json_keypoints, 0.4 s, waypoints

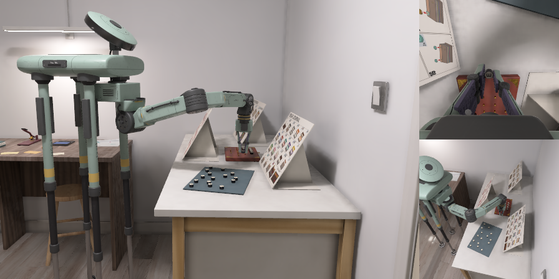R 711 252 75, 0 0 -100, -97 -23 0, 16. Base. Camera 1022 -1515 462, -26 95 -19, 96 27 1
{"arm": {"points": [710.9, 252.4, 195.3, 728.4, 256.3, 75.3, 692.9, 247.8, 75.4]}, "base": [0.0, 0.0, 0.000]}

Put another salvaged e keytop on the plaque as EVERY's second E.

{"arm": {"points": [692.7, 372.3, 190.5, 706.6, 375.8, 70.5, 678.5, 368.8, 70.6]}}
